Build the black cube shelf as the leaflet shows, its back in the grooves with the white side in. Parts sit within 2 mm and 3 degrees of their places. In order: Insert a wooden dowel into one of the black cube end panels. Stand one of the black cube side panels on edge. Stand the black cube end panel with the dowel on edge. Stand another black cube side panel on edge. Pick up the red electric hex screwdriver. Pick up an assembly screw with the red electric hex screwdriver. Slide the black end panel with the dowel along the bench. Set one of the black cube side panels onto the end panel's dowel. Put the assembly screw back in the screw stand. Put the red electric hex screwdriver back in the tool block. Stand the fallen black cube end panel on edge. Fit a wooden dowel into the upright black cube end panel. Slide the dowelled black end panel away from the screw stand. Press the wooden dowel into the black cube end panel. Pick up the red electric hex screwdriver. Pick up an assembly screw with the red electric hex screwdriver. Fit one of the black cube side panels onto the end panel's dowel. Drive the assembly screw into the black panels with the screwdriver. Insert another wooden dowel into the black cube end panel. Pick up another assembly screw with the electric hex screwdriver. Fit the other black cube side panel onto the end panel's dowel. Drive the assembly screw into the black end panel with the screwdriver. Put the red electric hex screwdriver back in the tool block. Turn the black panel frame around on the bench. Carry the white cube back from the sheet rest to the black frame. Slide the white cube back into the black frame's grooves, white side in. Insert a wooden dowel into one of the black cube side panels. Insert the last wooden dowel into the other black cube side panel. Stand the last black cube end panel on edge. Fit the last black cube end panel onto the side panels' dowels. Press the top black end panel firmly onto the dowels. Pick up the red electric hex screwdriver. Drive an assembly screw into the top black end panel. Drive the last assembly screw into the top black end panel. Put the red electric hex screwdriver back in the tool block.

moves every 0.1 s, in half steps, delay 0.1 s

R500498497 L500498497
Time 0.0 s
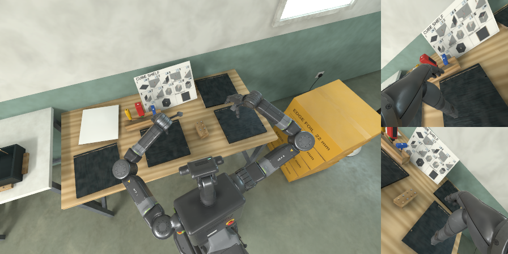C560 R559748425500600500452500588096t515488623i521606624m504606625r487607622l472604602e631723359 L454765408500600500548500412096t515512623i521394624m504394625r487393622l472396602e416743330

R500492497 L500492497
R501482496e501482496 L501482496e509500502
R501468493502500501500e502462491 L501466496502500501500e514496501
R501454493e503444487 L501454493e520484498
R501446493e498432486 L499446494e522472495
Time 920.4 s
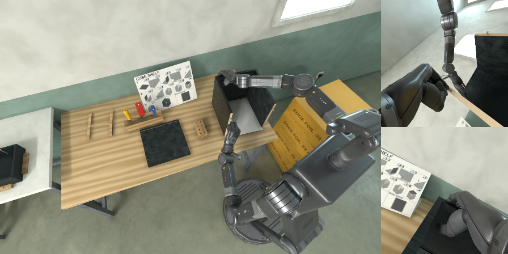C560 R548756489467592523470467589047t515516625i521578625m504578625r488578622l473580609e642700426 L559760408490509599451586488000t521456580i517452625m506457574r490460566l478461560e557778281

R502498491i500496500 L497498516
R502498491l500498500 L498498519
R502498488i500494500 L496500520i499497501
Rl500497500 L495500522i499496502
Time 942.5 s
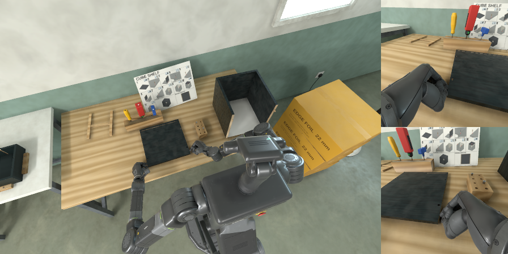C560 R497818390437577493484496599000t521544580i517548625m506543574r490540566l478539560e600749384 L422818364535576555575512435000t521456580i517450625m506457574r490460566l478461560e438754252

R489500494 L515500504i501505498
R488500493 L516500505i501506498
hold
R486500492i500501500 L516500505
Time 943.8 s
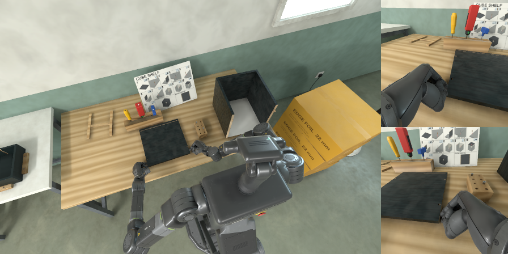C560 R496818390437577494485496599000t521544580i517550625m506543574r490540566l478539560e599749384 L423818364534576555576512436000t521456580i516448626m506457574r490460566l478461560e439755252

R489438488i501495499e501472518 L516438503
R489420488e501462524 L516422503i503515495
R489410488i501493498e500456526 L515412504i503514494
R488410490i501494498e498456524 L513410506i502514495
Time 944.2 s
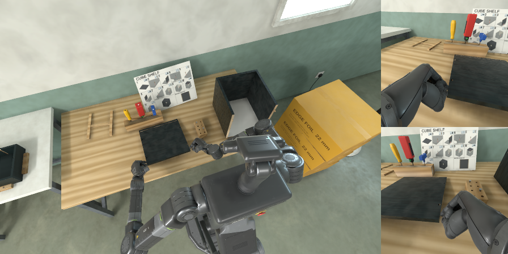C560 R497808390437578494486496599000t521544580i517551625m506543574r490540566l478539560e601744387 L423808364534577554576512436000t521456580i518450625m506457574r490460566l478461560e438752248

R485410493i501494498e497456523 L515410510
R484412497i501493498e494454523 L514412511
R486412502e495452522 L510412516i503514494
R483412505i502491497e495450522 L509410520
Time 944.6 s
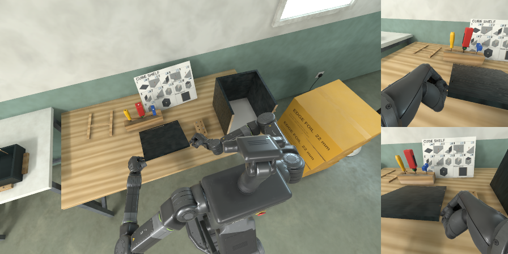C560 R496792391437578494486496599000t521544580i517550625m506543574r490540566l478539560e602736392 L422792364534577554576512436000t521456580i517451625m506457574r490460566l478461560e434745246

R482412509e492450519 L508412525i503515494
R482412513i501494498e495448519 L507414529
R481416521i501494498e492448517 L506416533
R477418525e490446515 L504418539
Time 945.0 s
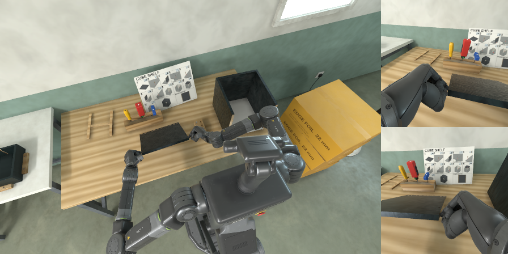C560 R495779394437578494486496599000t521544580i517548625m506543574r490540566l478539560e602726395 L421778368534577554576512436000t521456580i517453624m506457574r490460566l478461560e429738247

R474424533e492448514 L502424545i502512495
R471430539i501493498e487452510 L500430554i502511495
R470440547e488458508 L497438562
R467448553e482464506 L495446570
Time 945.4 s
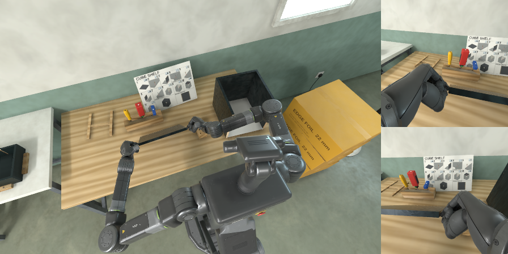C560 R492764404437578494486497599000t521544580i517549625m506543574r490540566l478539560e602716398 L418764377534577554576511436000t521456580i519454624m506457574r490460566l478461560e422731254

R465456556e478468505 L494456575
R464462558i501493497e469472503 L495462576i500510495
R465470549i501493497 L500470567i500507497
R470476537i501495498 L504476555i500509496
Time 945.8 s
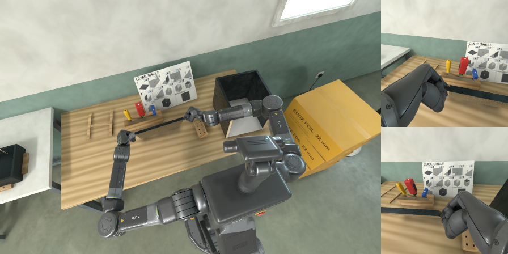C560 R488757417437578493485497599000t521544580i518546624m506543574r490540566l478539560e600709399 L413757390534577554576511436000t521457580i519456623m506457574r490460566l478461560e418732268

R477482515 L511484534i500507497
Li500508496
hold
Ri501497499 Li500508496
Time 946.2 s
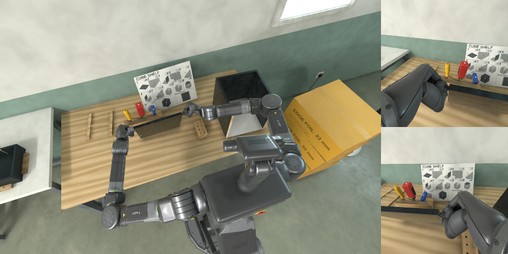C560 R486756422437578493485497599000t521544580i518546624m506543574r490540566l478539560e598707399 L411755395534577554576512436000t521456580i519455624m506457574r490460566l478461560e419734275

Li499507497
hold
Li501509496
R490496490
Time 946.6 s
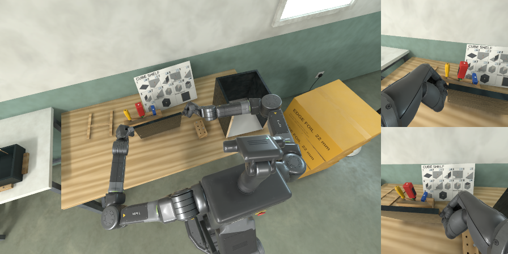C560 R486755422437577493485496599000t521544580i518547624m506543574r490540566l478539560e598707399 L412755395534577554576512436000t521456580i517451625m506457574r490460566l478461560e419735275

Ri500497499
Li501510496
Ri500498499 Li500509496
hold
hold
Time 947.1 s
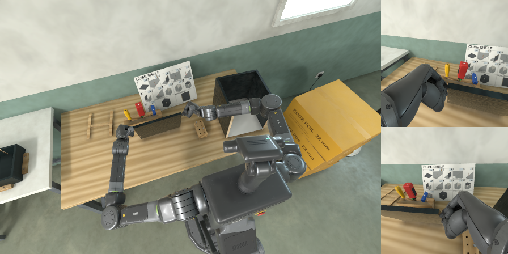C560 R485755422437577493485496599000t521544580i518545624m506543574r490540566l478539560e598707399 L412755395534576555576512436000t521456580i517449625m506457574r490460566l478461560e419735275

R487494503494498501500 L513496516497502497500
R483490515490498500500 L507494529491502495500i501511496
R476488532485498496500 L501490547486502492500i502513495
R473488543481496495500i500501500e457470499 L496490556482502491500i502514495
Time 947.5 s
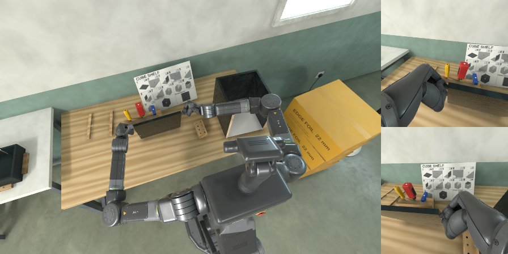C560 R484755424438578490485500599000t521544580i518544623m506543574r490540566l478539560e597706399 L411754398535578552576509436000t521456580i517449625m506457574r490460566l478461560e419735278

R470490550479498494500i500501500e448470497 L497490562479502491500i502514495
R470492550479498494500 L498492563479502491500i503514494
R473494540481498495500 L502494555483502492500
R476494530484498497500 L505492548487504494500
